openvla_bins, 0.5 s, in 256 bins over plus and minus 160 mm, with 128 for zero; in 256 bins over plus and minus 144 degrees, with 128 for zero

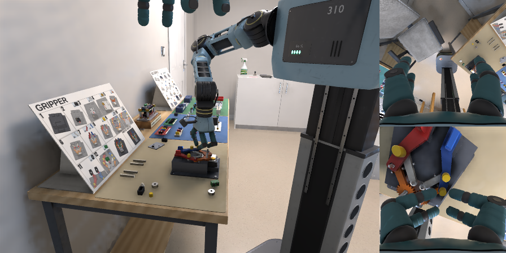R 49 85 820, -2 94 35, -35 -33 88, 17, tips 19 -17 109, 19 17 109, -19 14 108, -19 -14 108. L -17 -141 262, 0 94 33, -50 -29 82, 112, tips 19 66 131, 19 -66 131, -19 -66 131, -19 66 131. Base. Camera 401, 0 -94 -33

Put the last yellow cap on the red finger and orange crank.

122 118 114 128 130 128 40 128 128 128 128 129 128 128 129 129 128 127 129 128 128 128 128 128 128 255 128 128 128 128 128 128 128 128 128 128 128 128 128 128 128
